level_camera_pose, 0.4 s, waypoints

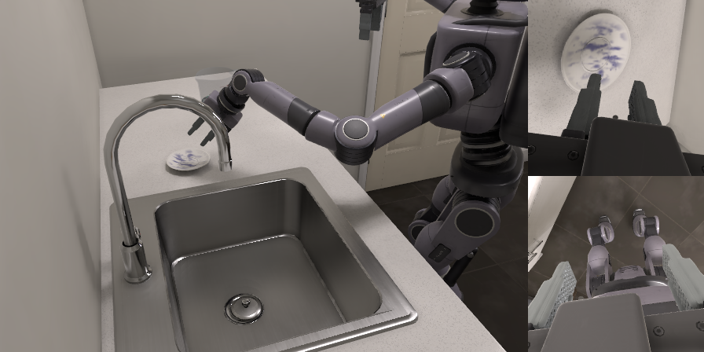R 296 366 1336, 0 100 0, 47 0 88, 94. L -182 547 1059, -65 74 17, -72 -67 18, 32. Camera 1549, -1 54 84, 100 3 0
R574592584500600500547500588094 L455637515435574517428433518032

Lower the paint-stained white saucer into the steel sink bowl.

L461651514435574517428433518032
